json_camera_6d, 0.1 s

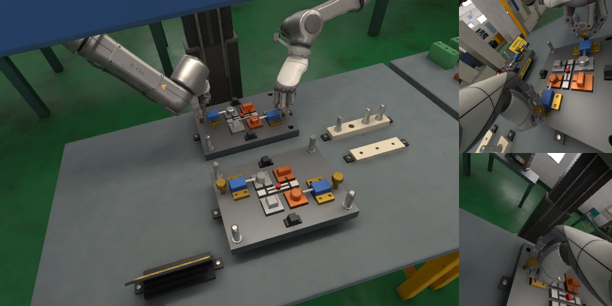R -96 -135 901, 11 66 74, -6 -74 67, 15, tips 16 33 134, 26 65 135, 6 63 135, -11 44 68. L 173 -152 874, 13 65 74, 48 -70 53, 14, tips 16 -34 134, 26 -63 135, 6 -65 135, -11 -44 66. Base. Camera 643, -11 -66 -74
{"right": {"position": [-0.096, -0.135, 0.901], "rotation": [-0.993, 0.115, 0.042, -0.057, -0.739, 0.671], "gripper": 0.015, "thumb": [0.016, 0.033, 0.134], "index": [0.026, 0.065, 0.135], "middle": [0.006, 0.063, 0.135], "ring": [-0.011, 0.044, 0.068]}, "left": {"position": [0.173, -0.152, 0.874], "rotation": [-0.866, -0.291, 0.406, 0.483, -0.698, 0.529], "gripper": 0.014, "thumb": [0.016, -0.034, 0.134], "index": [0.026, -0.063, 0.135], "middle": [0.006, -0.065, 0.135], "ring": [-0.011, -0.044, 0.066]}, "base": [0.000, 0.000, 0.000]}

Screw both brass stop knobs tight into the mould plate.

{"right": {"position": [-0.097, -0.135, 0.902], "rotation": [-0.910, -0.230, 0.346, 0.399, -0.715, 0.574], "gripper": 0.000, "thumb": [0.019, 0.065, 0.121], "index": [0.023, 0.050, 0.129], "middle": [0.006, 0.049, 0.128], "ring": [-0.011, 0.044, 0.064]}, "left": {"position": [0.173, -0.152, 0.874], "rotation": [-0.546, -0.584, 0.601, 0.829, -0.481, 0.286], "gripper": 0.000, "thumb": [0.020, -0.066, 0.120], "index": [0.023, -0.048, 0.129], "middle": [0.006, -0.049, 0.128], "ring": [-0.011, -0.045, 0.063]}, "base": [0.000, 0.000, 0.000]}
